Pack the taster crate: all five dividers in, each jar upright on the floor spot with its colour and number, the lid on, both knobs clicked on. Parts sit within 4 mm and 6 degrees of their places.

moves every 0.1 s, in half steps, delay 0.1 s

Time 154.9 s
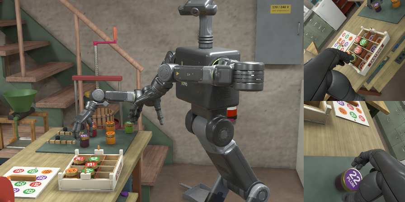C513 R412665768500600500428500430065t515507625i523587626m506587626r490540566l479539559e500623813 L497609642500600500587500451096t515512623i521394624m504394625r487393622l472396602e578557580

hold
Rt500504500i500497500m500495500
hold
Rt500504500i500497500m500495500
Rt500504500i500496500m500495500
Rt500504500m500495500
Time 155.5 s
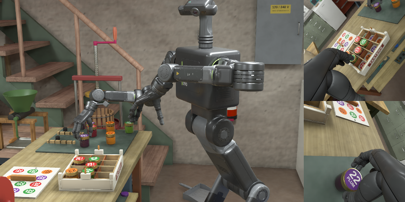C513 R412665768500600500428500430057t515511625i523584626m506582626r490540566l479539559e500623813 L497609642500600500587500451096t515512623i521394624m504394625r487393622l472396602e578557580

Rt500504500i500496500m500495500
Rt500504500i500495500m500495500
Rt500499500i500495500m500494500
Ri500495500m500500499
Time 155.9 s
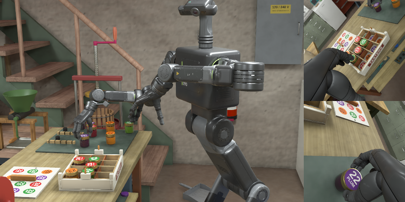C513 R412665768500600500428500430049t515514625i523578626m506577626r490540566l479539559e500623813 L497609642500600500587500451096t515512623i521394624m504394625r487393622l472396602e578557580

Ri500494500
Ri500494500
Rt500506499i500497499m500496499r500500499
Rt501517498i499494498m500491499r500500497l500500498
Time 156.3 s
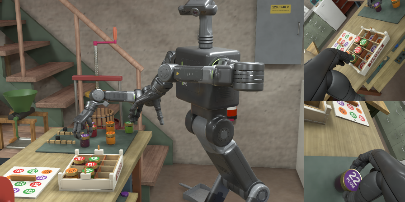C513 R412665768500600500428500430049t515511625i524574626m506577625r490540566l479539559e500623813 L497609642500600500587500451096t515512623i521394624m504394625r487393622l472396602e578557580

Rt502527495i499489497m500487497l501500497
R500488500t502528495i499487497r500500497
R500470500i499486497m499487496r500500497l501501497
R501442492r500500497
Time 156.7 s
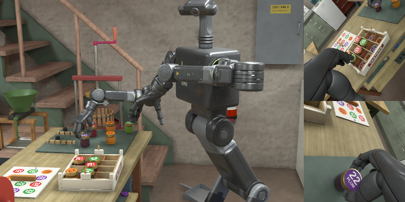C513 R412664768500600500428500430045t516514624i524574625m507574625r490540563l479539557e500623813 L497609642500600500587500451096t515512623i521394624m504394625r487393622l472396602e578557580

R501416478500502500500r500500497l500500498
R504410448r500500497l500500498e469488491
R506420410500504500500
R509440378t502527494r500501497l500501498
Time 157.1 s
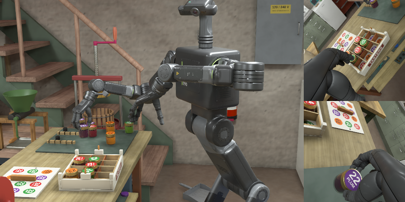C513 R413649761500600500428500431045t516514624i524574625m506574625r490540560l479540554e496620814 L497609642500600500587500451096t515512623i521394624m504394625r487393622l472396602e578557580

R509462366500504500500
R510482358500504500500
R510492358500504500500r499501499l500501499
R510496358498504500500
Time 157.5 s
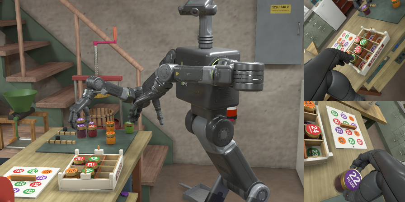C513 R414642734500600500426501433045t516514624i524574625m506574625r490541557l479541552e485623801 L497609642500600500587500451096t515512623i521394624m504394625r487393622l472396602e578557580

R510496356498504500500e467524388
R512498358500504500500t501527494m500487496r500501499l500501499
R512496358500504502500
R511498362500504502500
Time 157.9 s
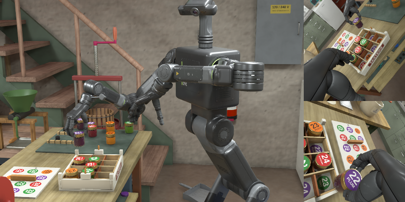C513 R416642704501600500424501436045t516514624i524574625m506574625r490542556l478542551e478627779 L496609642500600500587500451096t515512623i521394624m504394625r487393622l472396602e578557580

R511498366
R509502380500504500500
R508508398
R507516428498502502500e491486454
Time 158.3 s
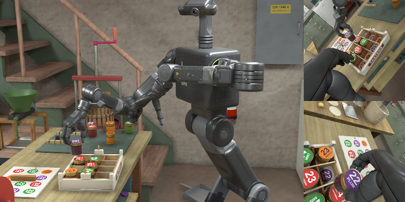C513 R418643678501600501422501438045t515514624i524574625m506574625r490542556l478542551e474626756 L497610641500600500587500451096t515512623i521394624m504394625r487393622l472396602e578557580

R505522456e491488482
R501518482
R503510496
R502502502
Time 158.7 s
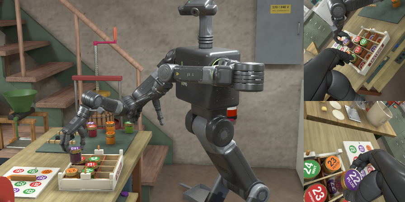C513 R418647669500600500422500438045t515514624i524574625m506574625r490542556l478542551e473624750 L497609641500600500587500451096t515512623i521394624m504394625r487393622l472396602e578557580

hold
hold
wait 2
R501496506
hold
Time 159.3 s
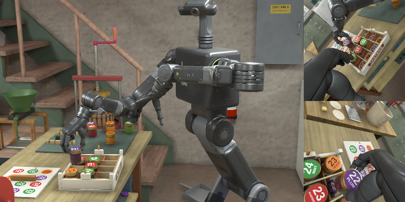C513 R418648669500600500422500438045t515514624i524574625m506574625r490542556l478542551e473624750 L497609641500600500587500451096t515512623i521394624m504394625r487393622l472396602e578557580

hold
hold
R500512502
R498528500
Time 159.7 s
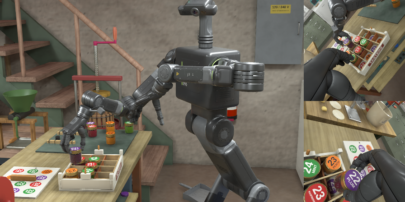C513 R418648669500600500422500438045t515514624i524574625m506574625r490542556l478542551e473624750 L497609641500600500587500451096t515512623i521394624m504394625r487393622l472396602e578557580

R498548500
R498558502
R502560502
R502550502
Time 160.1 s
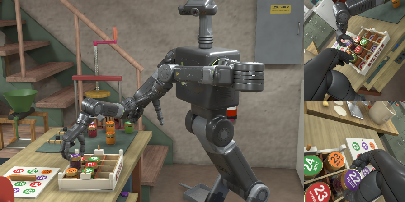C513 R418657669500600500422500438045t515514624i524574625m506574625r490542556l478542551e475626750 L497609641500600500587500451096t515512623i521394624m504394625r487393622l472396602e578557580

R502532502
R501518504
hold
hold
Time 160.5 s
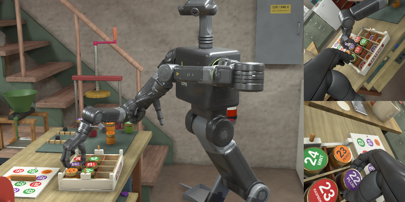C513 R418665669500600500422500438045t515514624i524574625m506574625r490542556l478542551e478628751 L497609641500600500587500451096t515512623i521394624m504394625r487393622l472396602e578557580

Rt502521496i498489498m500490497r500501500
Rt501507499i499496499m500496499
R500496502t500499500i500501500m500501500r500499500
R500492502t500499500r500499500
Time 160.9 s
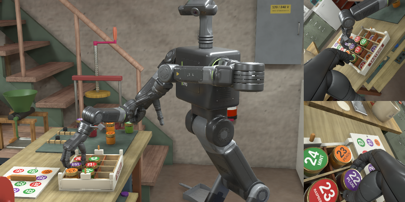C513 R418665669500600500422500438046t516513624i524574625m506574625r490543556l478542551e478628751 L497609641500600500587500451096t515512623i521394624m504394625r487393622l472396602e578557580

R501478504t500499500i500502500m500502500
R501460504t500499500i500502500m500502500
R500434510t500496500i500507500m500507500r500500501l500499501
R501416522500498500500t499493500i500510500m500510500r500498503l501497503
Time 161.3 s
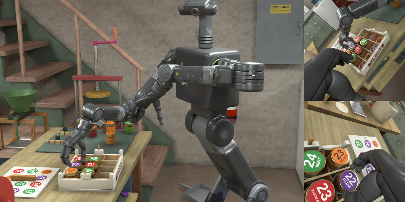C513 R418660669500600500422500438050t516512624i524577625m506577625r490542556l478542551e477628751 L497609641500600500587500451096t515512623i521394624m504394625r487393622l472396602e578557580

R499408557500496500500t499495500r500499506l501497504
R500416589500494500500t499498500l501498505
R501438620500494498500r500500503
R502462632500494498500t500501500r500500502
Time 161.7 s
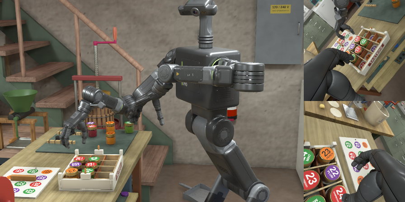C513 R418642682499600500423499436065t515506624i524586625m506586625r490541562l479539556e473625758 L497609641500600500587500451096t515512623i521394624m504394625r487393622l472396602e578557580

R500482640500494498500r500500502l500500502e512492619
R500492640500494500500r500500502
R498498641500494500500r500500502l500500502
R500498642500494498500r500500502
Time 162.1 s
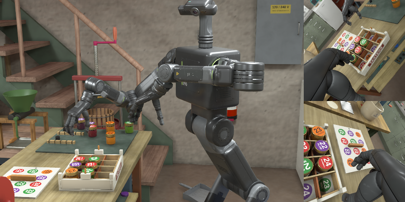C513 R418639710499600499426499433064t515507624i524586625m506586625r490540564l478539558e475623782 L497609642500600500587500451096t515512623i521394624m504394625r487393622l472396602e578557580

R501498638500494498500l501500501
R501498638502494500500
R499500637502494500500
R499500637500492500500e555462590
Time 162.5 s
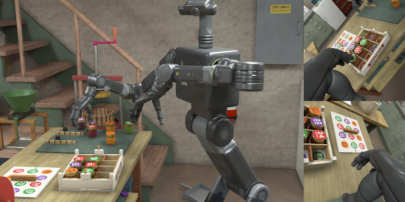C513 R417639738500600500429500430064t515507624i524586625m506586625r490540566l479539559e484618805 L497609642500600500587500451096t515512623i521394624m504394625r487393622l472396602e578557580

R501498638500492498500e555464575
R501498638500494498500
R499498635502494500500
R499500635502494500500
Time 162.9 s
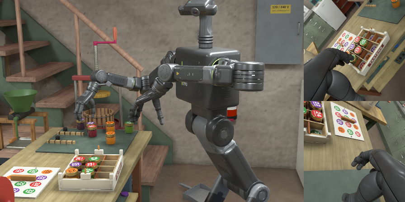C513 R417639767500600499433499426064t515507624i524586625m506586625r490540566l479539559e495610822 L497609642500600500587500451096t515512623i521394624m504394625r487393622l472396602e578557580

R499500637502494500500
R499506635
R501522624500496498500
R501542611500494498500
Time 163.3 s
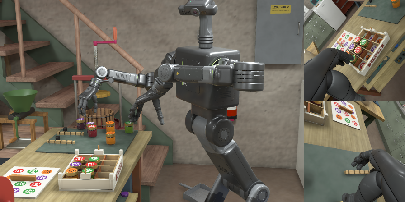C513 R417640795500600499435499424064t515507624i524586625m506586625r490540566l479539559e504607828 L497609642500600500587500451096t515512623i521394624m504394625r487393622l472396602e578557580

R500558579
R500566549502496500500
R501558522
R499544508
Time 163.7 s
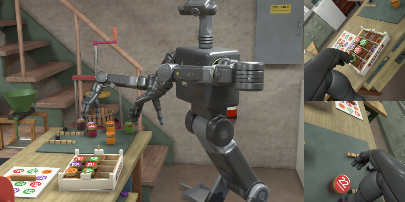C513 R417652810500600499438499422064t515507624i524586625m506586625r490540566l479539559e506609828 L497609642500600500587500451096t515512623i521394624m504394625r487393622l472396602e578557580

R500524500
R500508498502500500500
hold
hold
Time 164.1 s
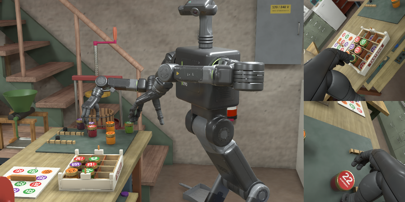C513 R417657811500600500438500421064t515507624i524586625m506586625r490540566l479539559e506611826 L497609642500600500587500451096t515512623i521394624m504394625r487393622l472396602e578557580

hold
hold
R501496494
hold
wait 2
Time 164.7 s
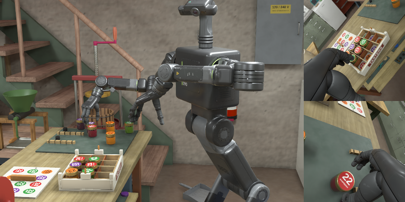C513 R417656810500600500438500421064t515507624i524586625m506586625r490540566l479539559e506611826 L497609642500600500587500451096t515512623i521394624m504394625r487393622l472396602e578557580

R499510496
R499522494
R501532496
R500534498
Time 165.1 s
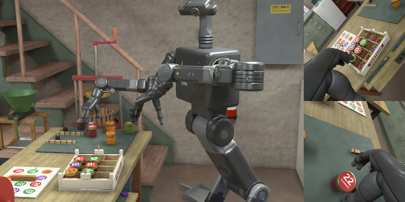C513 R417659810500600500438500421064t515507624i524586625m506586625r490540566l479539559e505612826 L497609642500600500587500451096t515512623i521394624m504394625r487393622l472396602e578557580

R500528498
R500516498
R500506498
hold
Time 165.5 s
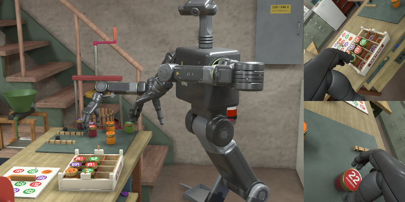C513 R417665810500600500438500421064t515507624i524586625m506586625r490540566l479539559e505614824 L497609642500600500587500451096t515512623i521394624m504394625r487393622l472396602e578557580

hold
hold
Rt500505500i500495500m500495500
hold
Rt500505500i500495500
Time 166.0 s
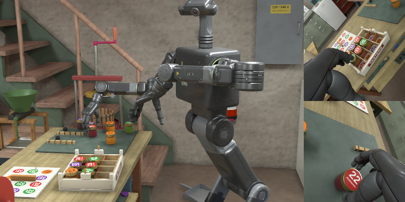C513 R417665810500600500438500421060t515509624i524584625m506584625r490540566l479539559e505614824 L497609642500600500587500451096t515512623i521394624m504394625r487393622l472396602e578557580

Rt500504500i500495500m500495500
Rt500504500i500495500m500495500
Rt500504500i500495500
Rt500499500i500495500m500495500
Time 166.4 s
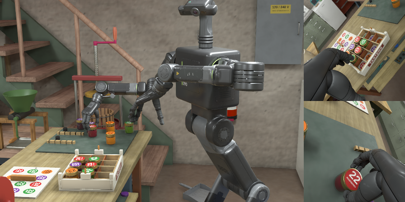C513 R417665810500600500438500421050t515514624i524578625m506578625r490540566l479539559e505614824 L497609642500600500587500451096t515512623i521394624m504394625r487393622l472396602e578557580

Ri500495500m500499500
Rt500505500i500498500m500499500
Rt501517498i499495499m500496499r500500498l500501498
Rt502527495i499491498m500490497r500500497l500500497
Rt502527494i499489498m500488497
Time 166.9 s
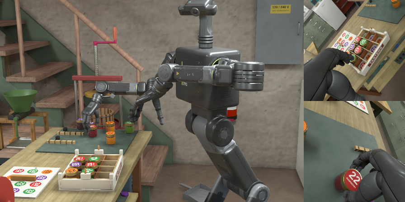C513 R417665810500600500438500421047t515514625i524575625m506577625r490540565l479539559e505614824 L497609642500600500587500451096t515512623i521394624m504394625r487393622l472396602e578557580

R500488498t502527494i499486497m500486496r500500497l501500498
R500468498r500500497l501501498
R500440498l501501498
R500414498r500500497l500500498
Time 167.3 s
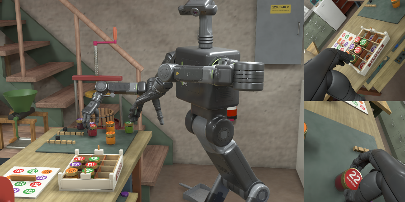C513 R417663810500600500438500422044t515516624i524575625m507576625r490540562l479539556e506614825 L497609642500600500587500451096t515512623i521394624m504394625r487393622l472396602e578557580

R506402477500498500500l500500498
R514404439500494500500
R522426400500490498500r500501498l500501498
R525452376500490500500
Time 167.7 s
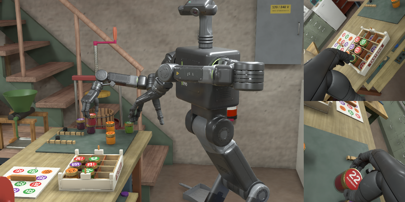C513 R418645805500600500439500420044t515516624i524575625m507576625r490540559l479540553e506608828 L497609642500600500587500451096t515512623i521394624m504394625r487393622l472396602e578557580

R527476365498488500500
R528488361498488500500r499501498l500501499
R528494361498488500500
R530496359500488500500
